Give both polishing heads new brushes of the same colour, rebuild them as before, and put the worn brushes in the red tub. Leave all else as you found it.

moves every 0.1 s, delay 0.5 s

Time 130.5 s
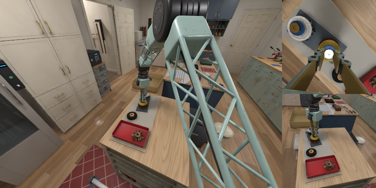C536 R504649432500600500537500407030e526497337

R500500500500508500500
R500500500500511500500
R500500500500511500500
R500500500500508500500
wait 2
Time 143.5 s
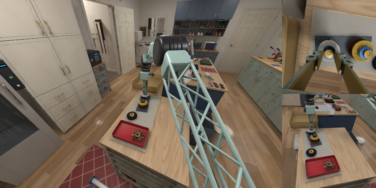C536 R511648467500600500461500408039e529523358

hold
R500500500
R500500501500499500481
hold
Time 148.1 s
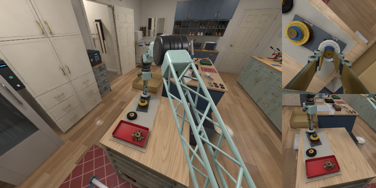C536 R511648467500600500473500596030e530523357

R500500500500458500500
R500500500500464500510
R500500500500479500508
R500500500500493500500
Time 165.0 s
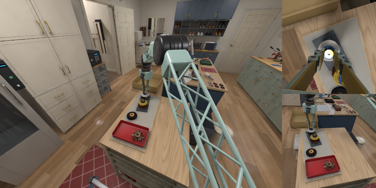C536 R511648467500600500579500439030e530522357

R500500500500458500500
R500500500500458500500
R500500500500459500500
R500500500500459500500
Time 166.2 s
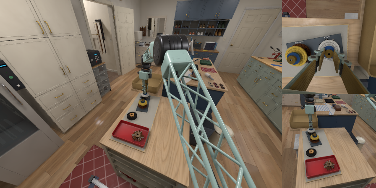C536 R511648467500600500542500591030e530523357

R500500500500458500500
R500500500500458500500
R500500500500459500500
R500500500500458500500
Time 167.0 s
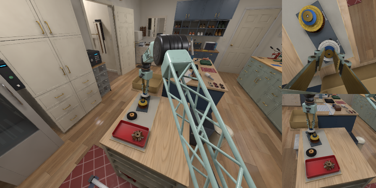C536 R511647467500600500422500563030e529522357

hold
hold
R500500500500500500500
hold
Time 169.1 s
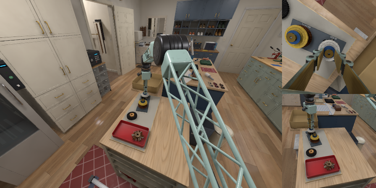C536 R511647467500600500507500600039e530522357

R500500500500524500500
hold
hold
R500500500500499500481
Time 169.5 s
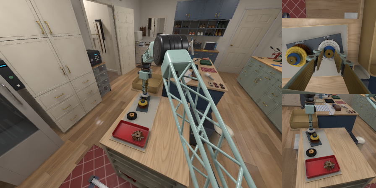C536 R511647467500600500563500578039e529522357

hold
hold
hold
hold
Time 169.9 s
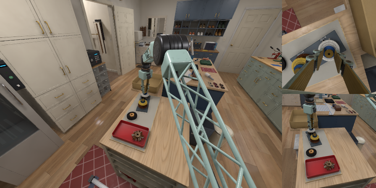C536 R511647467500600500578500562039e529522357

hold
R500500500500483500500
R500499500500466500500
R500499500500459500500
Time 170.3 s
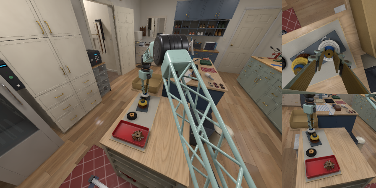C536 R511647467500600500578500563031e529522357

R500499500500460500500
R500499500500459500500
R500499500500459500500
R500499500500459500500
R500499500500460500500
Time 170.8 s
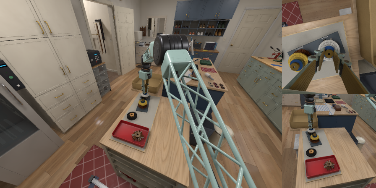C536 R511647466500600500554500584030e530522357

R500499500500459500500
R500498500500459500500
R500498500500459500500
R500498500500460500500
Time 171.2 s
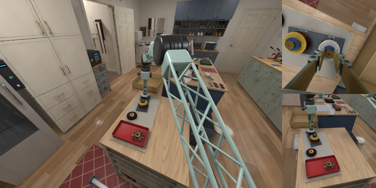C536 R511647467500600500496500600030e530522357

R500499500500459500500
R500501500500459500500
R500500500500459500500
R500499500500462500500
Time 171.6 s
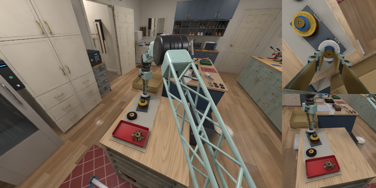C536 R511647466500600500440500580030e530522357

R500499499500476500500
hold
R500500500
hold
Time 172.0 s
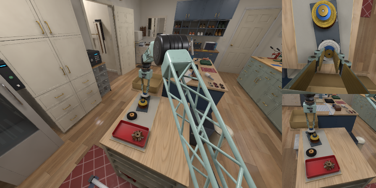C536 R511647467500600500405500531030e530522357

R500499500
R500491500
R501483500500502500500
R506481502500511500500
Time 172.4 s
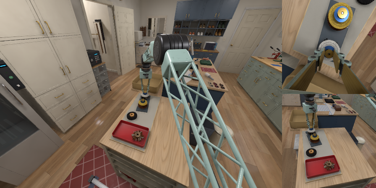C536 R511647466500600500400500502030e530522357

R512487504500521500500
R516495506499529500500
R518501506500533500500
R518507506500535500500
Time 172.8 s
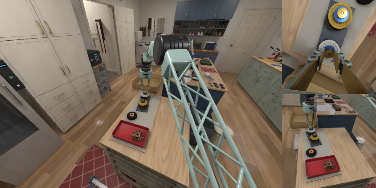C536 R511644466500600500400500503030e530520356

R519509506500535500500
R519509507501533500500
R518509506501533500500
R517509505501533499500
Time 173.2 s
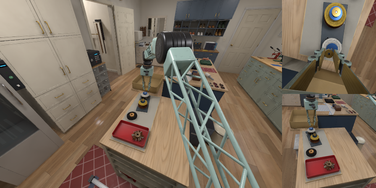C536 R516640468500600500407500536030e533521357

R517510506500532499500
R517511506500531500500
R516513505500529500500
R513515504501524500500
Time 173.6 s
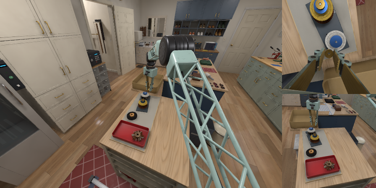C536 R523643470500600500431500573030e537523359

R510517503501519500500
R508518502500515499500
R507520502500513499500
R505521502500510500500
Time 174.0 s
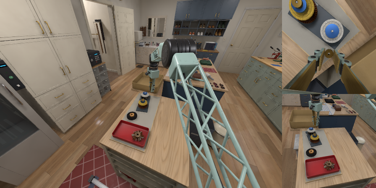C536 R531648473500600500479500598030e542528362

R505520501501508500500
R504522501501506500500
R502524501500505500500
R501521501
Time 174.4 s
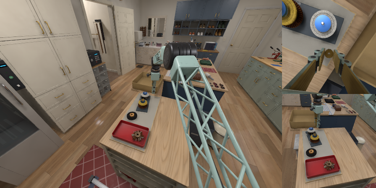C536 R535654475500600500504500600030e543530363

R500516501501501500500
R500509500
R500505500500500500513
hold
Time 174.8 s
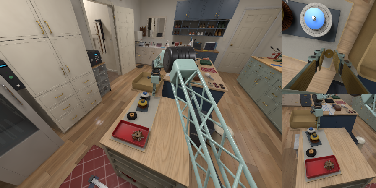C536 R537665475500600500517500598030e544537366

hold
hold
hold
hold
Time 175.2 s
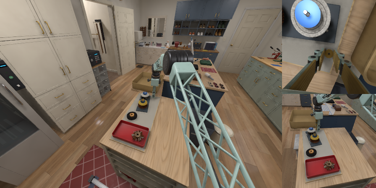C536 R537671475500600501519499598030e544538367

hold
hold
R500488500
R500474500
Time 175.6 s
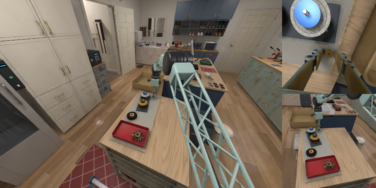C536 R537671475500600500519500598044e544539367

R500460499
R499456500500500500540
R495456498500500500540
R490461497499500500540
R478472492499500500540
R466484489499500500530
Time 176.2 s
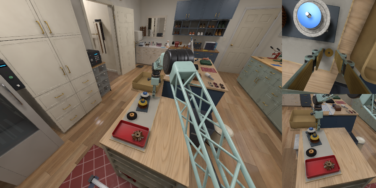C536 R537664475500600500519500598044e544534365

R455492486
R452496485
R460498487
R472497490
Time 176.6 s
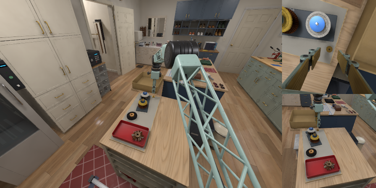C536 R534646474500600501519499598077e542526361

R486500496
hold
hold
hold
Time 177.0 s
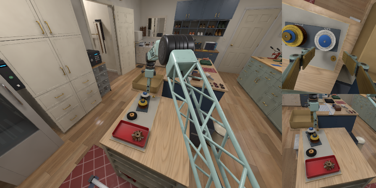C536 R516643468500600500519500598099e532521357

R500508500
R500517500
R500527500
R500528500
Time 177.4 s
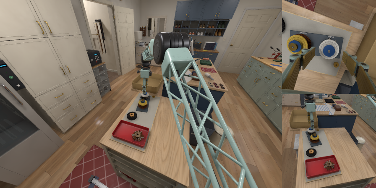C536 R511643467501600500519500598099e529520356

R500523500
R500515500
R500507500
R500503500
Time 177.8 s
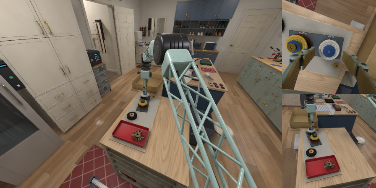C536 R511647467500600500519500598099e530523358

hold
hold
hold
R500500500500500500482
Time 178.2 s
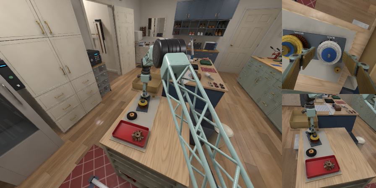C536 R511656466500600500519500598099e529526359

hold
hold
hold
hold
hold
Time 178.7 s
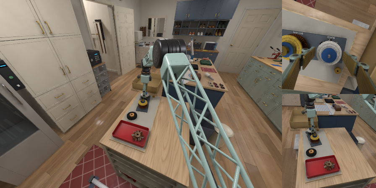C536 R511657467500600500519500598099e529526359

R500500500500500500493
R500500500500500500504
hold
hold
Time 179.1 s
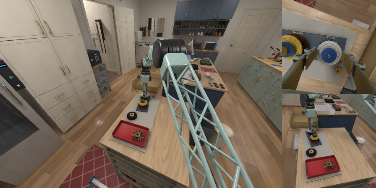C536 R511657467500600500519500598087e529526359

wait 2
R500489500
R500477500
R500466500
R502465499
R508471495
R517481489
R529498482
R539509476
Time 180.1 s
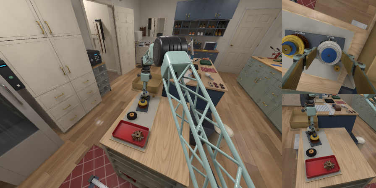C536 R511648467500600501519500598087e530522357

R542519474
R540525475
R532533479
R524540484
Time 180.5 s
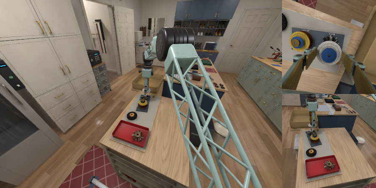C536 R518640462500600500519500598087e534514353

R514546492
R506545497
R500534500
R499520500
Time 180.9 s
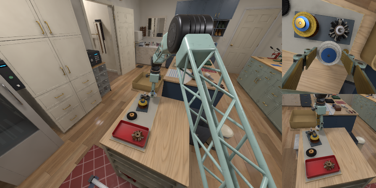C536 R534651452499600501519499598087e543508349

R499507500
R500504500501500500513
hold
hold
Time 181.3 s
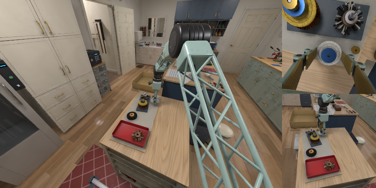C536 R538669449500600499519501598087e544515354

hold
hold
hold
hold
